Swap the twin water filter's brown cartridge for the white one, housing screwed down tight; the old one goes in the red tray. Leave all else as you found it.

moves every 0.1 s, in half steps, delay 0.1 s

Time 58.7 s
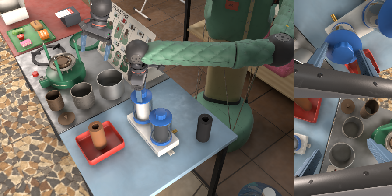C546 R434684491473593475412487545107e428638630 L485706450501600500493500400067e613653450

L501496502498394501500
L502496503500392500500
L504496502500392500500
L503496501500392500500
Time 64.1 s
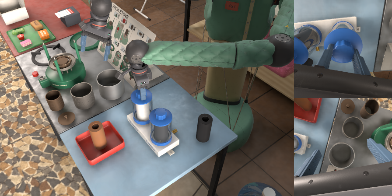C546 R434684491473593475412487545107e428638629 L485706450500600500474500596043e613654450

L503500501498448501500
L503500501498414501500
L503496501500394500500
L504496502500394500500
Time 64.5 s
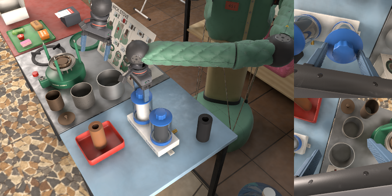C546 R434684491473593475412487545107e428638629 L485707450500600500449500586067e613654450

L502496503500394500500
L502496503500392500500
L503496501500392500500
L503496501498394501500
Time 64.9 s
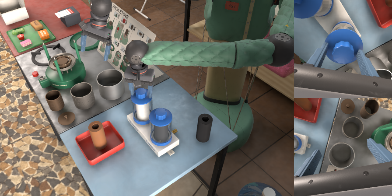C546 R434684491473593475412487545107e428638630 L485707450501600500401501516067e613653450

L504496502498394501500
L502496503500394500500
L504496502501392502500
L502496503498392501500
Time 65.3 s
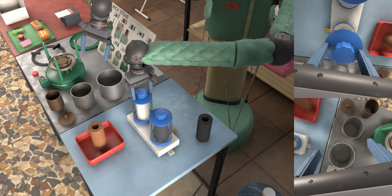C546 R434684491473593475412487545107e428638629 L485707450501600500418501443067e613652450

L503496501498394501500
L501496502500394500500
L503496501500394500500
L504496502500392500500
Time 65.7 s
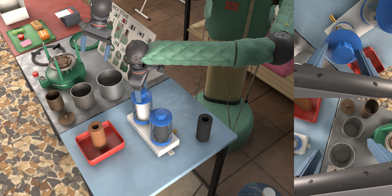C546 R434684491473593475412487545107e428638630 L485706450500600500482500402067e613652450

L504496502498392501500
L504498502498394501500e486514507
L504496502500392500500
L503498501500394500500
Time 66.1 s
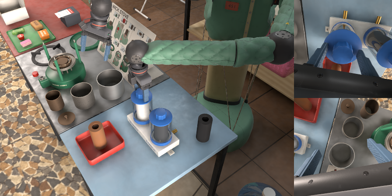C546 R434684491473593475412487545107e428638629 L485706450500600500557500418067e613651450

L501496502500394500500
L502496503500394500500
L504496502498394501500
L503496501498394501500
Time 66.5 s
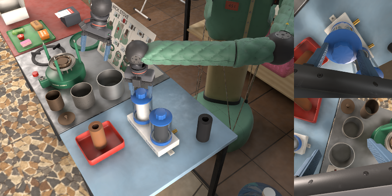C546 R434684491473593475412487545107e428638630 L485706450500600500598500481067e613651450

L503496501500394500500
L503498501500394500500
L504498502500394500500
L504496502500400500464
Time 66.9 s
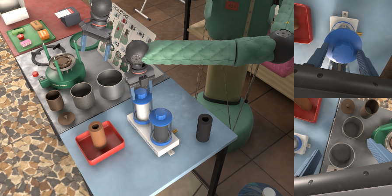C546 R434684491473593475412487545107e428638630 L485706450500600500583500556067e613650450

L504496502500428500500
L502496503500462500500
L502498503500494500500
L502500503500518500500
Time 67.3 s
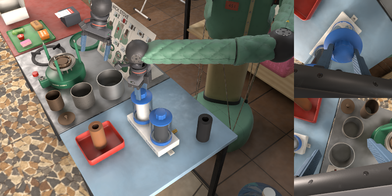C546 R434684491473593475412487545107e428638629 L485706450500600499544500590043e613649451

L502500503500554500500
L502500503500588500500
L502500503502608499500
L504500502502612499500
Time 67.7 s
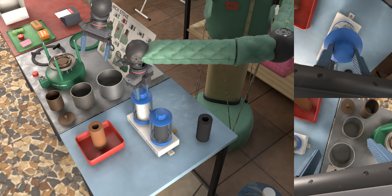C546 R434684491473593475412487545107e428638629 L485706450500600499571500570043e613649451

L505500504502612499500
L505500504502612499500
L505500504502612499500
L505500504502610499500
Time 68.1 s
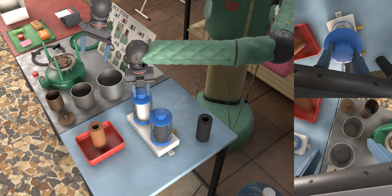C546 R434684491473593475412487545107e428638630 L485706449500600499600500508043e613650450

L505500504501608497500
L505500504499610498500
L507500503499612498500
L507500503499612498500
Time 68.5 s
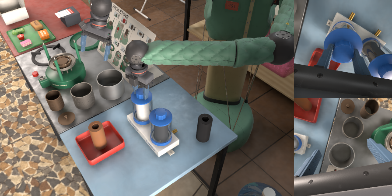C546 R434684491473593475412487545107e428638630 L485706450499600500570500428043e613651450

L507500503499610498500
L507500503499610498500
L507500503499610498500
L508500502499608498500
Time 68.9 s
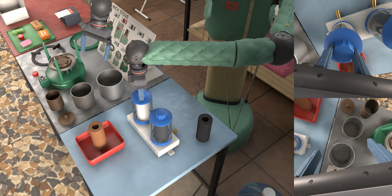C546 R434684491473593475412487545107e428638630 L485706450499600500497500400043e613652450

L507500500499612498500
L507500500499610498500
L507500500497610499500
L507500500497612499500
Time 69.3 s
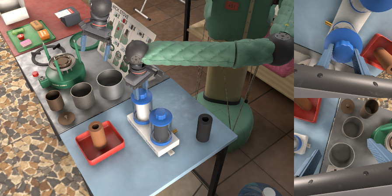C546 R434684491473593475412487545107e428638630 L485706450500600501435500424043e613653450

L506500498498612501500
L506500498500612500500
L506500498500610500500
L504500499500610500500
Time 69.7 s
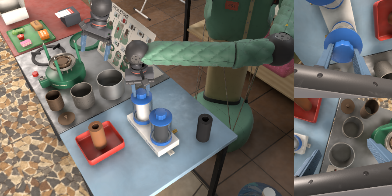C546 R434684491473593475412487545107e428638629 L485707450500600500400500503043e613653450

L504500499500610500500
L504500499500612500500
L504500499500612500500
L504500499500602500500
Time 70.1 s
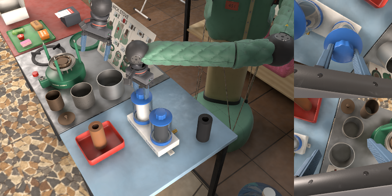C546 R434684491473593475412487545107e428638629 L485707450500600500432500573043e613653450

L503500501500568500500
L503500501500528500500
hold
hold
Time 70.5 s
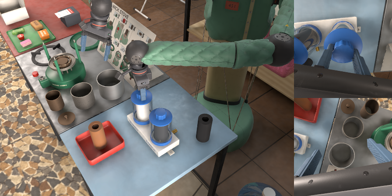C546 R434684491473593475412487545107e428638629 L485707450500600500473500596043e613653450

L504496502500500500500
hold
hold
hold
L503498501500494500524
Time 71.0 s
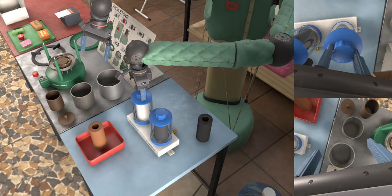C546 R434684491473593475412487545107e428638629 L485707450501600500473500596043e613653450

L503500501500482500500
L503500501500448500500
L501498502498414501500
L501496502498398501500
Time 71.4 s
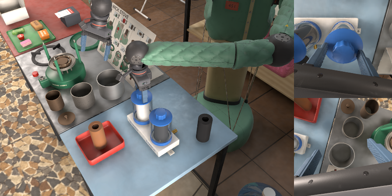C546 R434684491473593475412487545107e428638630 L485707450501600500464500593067e613653450

L504496502500394500500
L504496502501396502500
L504496502501396502500
L504496502500396500500
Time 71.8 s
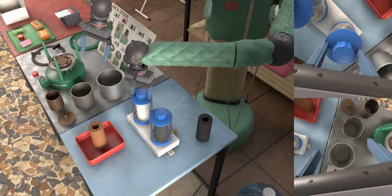C546 R434684491473593475412487545107e428638630 L485707450501600500411501545067e613653450

L503496501500396500500
L501496502498394501500
L501496502498396501500
L504496502500396500500
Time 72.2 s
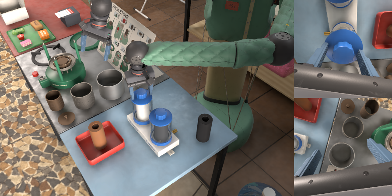C546 R434684491473593475412487545107e428638630 L485707450500600500408500462067e613652450

L504496502500394500500
L504498502500394500500
L504498502500400500464
L503496501500432500500
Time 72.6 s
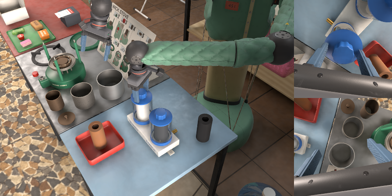C546 R434684491473593475412487545107e428638630 L485707450500600500451500413067e613651450

L503496501500464500500
L504500502500492500500
L504500502500516500500
L504500502500554500500
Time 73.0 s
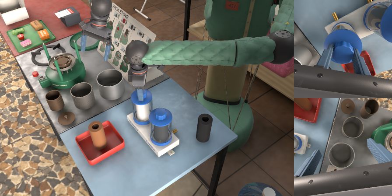C546 R434684491473593475412487545107e428638629 L485707450500600500491500400043e613651450

L504500502500588500500
L504500502500608500500
L504500502500610500500
L504500502500610500500
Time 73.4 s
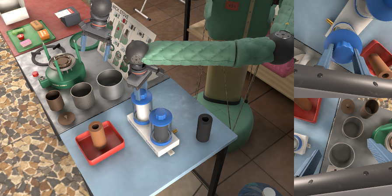C546 R434684491473593475412487545107e428638629 L485707450500600500441500419043e613651450

L504500502500612500500
L504500502500610500500
L504500502500610500500
L505500504500608500500
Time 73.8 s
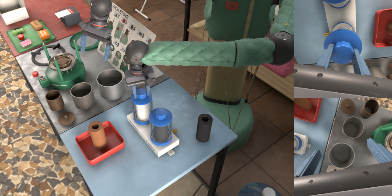C546 R434684491473593475412487545107e428638630 L485707450500600500401500485043e613652450

L505500504500608500500
L505500504500596500500
L505500504502584499500
L507500503502578499500
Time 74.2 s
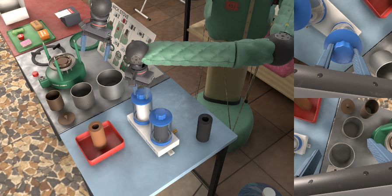C546 R434684491473593475412487545107e428638630 L485707450500600500416500555043e613652450

L507500503502576499500
L507500503500574500500
L507500503500572500500
L507500503501548497500
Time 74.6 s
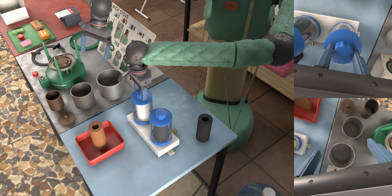C546 R434684491473593475412487545107e428638630 L485707450500600500455500589044e613653450

hold
L503500501
hold
L503500501500504500534
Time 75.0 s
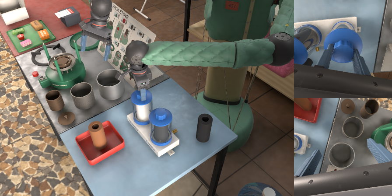C546 R434684491473593475412487545107e428638629 L485707450501600500473500596043e613653450

L503498501
L503496501
L502492503
L502484503
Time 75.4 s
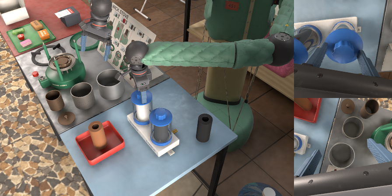C546 R434684491473593475412487545107e428638629 L485707450501600500473500596070e613653450

L504468502
L504450502499500503505
L501432502497494509500
L501424502494488513510
